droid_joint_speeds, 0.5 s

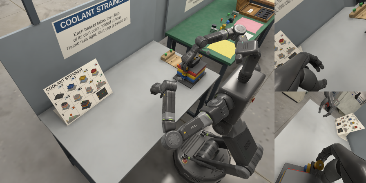R joints 114 47 -104 114 112 -50 -13, 412 -79 159, 0 0 -100, 26 96 0, 20, tips 16 30 124, 24 64 125, 6 65 125, -10 43 56, -22 42 51. L joints 55 76 -32 131 76 -80 42, 397 281 163, -1 -9 -100, -99 17 0, 28, tips 15 -25 124, 24 -68 125, 6 -69 125, -10 -40 66, -22 -39 59. Torso joints 270. Base. Camera -93 1021 1188, 45 -48 -75, -73 -68 0

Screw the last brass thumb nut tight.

[0.25, -0.03, -0.25, 0.25, -0.61, 0.13, 1.19, 0.94, 0.000, 0.000, 0.000, 0.000, 0.000, 0.000, 0.000, 0.000, 0.000, 0.000, 0.000, 0.000, 0.000, 0.000, 0.000, -0.01, 0.00, 0.00, 0.00, 0.00, 0.01, 0.00, 0.70, 0.000, 0.000, 0.000, 0.000, 0.000, 0.000, 0.000, 0.000, 0.000, 0.000, 0.000, 0.000, 0.000, 0.000, 0.000, 0.002, 0.000, 0.000, 0.000]
